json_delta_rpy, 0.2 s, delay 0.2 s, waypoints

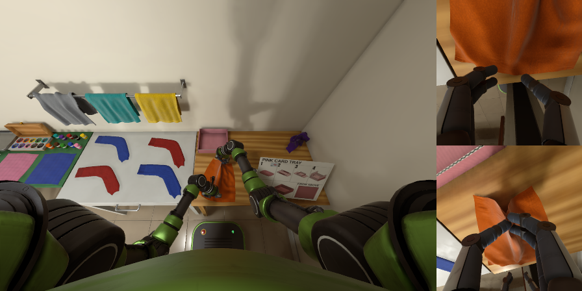R 563 -30 94, 0 0 -100, -33 -94 0, 0, tips 0 -5 141, 12 6 144, -12 6 144. L 334 41 62, 0 1 -100, -23 -97 -1, 39, tips 0 29 145, 12 -28 147, -12 -28 147. Base. Head 0 57. Camera 103 0 1019, 54 0 -84, 0 -100 0

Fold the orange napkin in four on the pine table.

{"right": {"position": {"x": -0.6, "y": -0.2, "z": -0.2}, "rotation": {"roll": 0.0, "pitch": -0.1, "yaw": 0.4}, "thumb": {"thumb_x": 0.0, "thumb_y": 11.9, "thumb_z": -6.2}, "index": {"index_x": 0.0, "index_y": -8.7, "index_z": -3.9}, "middle": {"middle_x": 0.0, "middle_y": -9.7, "middle_z": -4.3}}, "left": {"position": {"x": 2.0, "y": -2.0, "z": -16.0}, "rotation": {"roll": -0.1, "pitch": 0.0, "yaw": 0.2}, "grip": 0.44, "thumb": {"thumb_x": 0.0, "thumb_y": 8.2, "thumb_z": 0.0}, "index": {"index_x": 0.0, "index_y": -8.1, "index_z": 0.0}, "middle": {"middle_x": 0.0, "middle_y": -8.1, "middle_z": 0.0}}, "base": {"forward": -0.1, "left": 0.0, "turn_left": 0.0}, "head": {"pan": 0.7, "tilt": -0.1}}
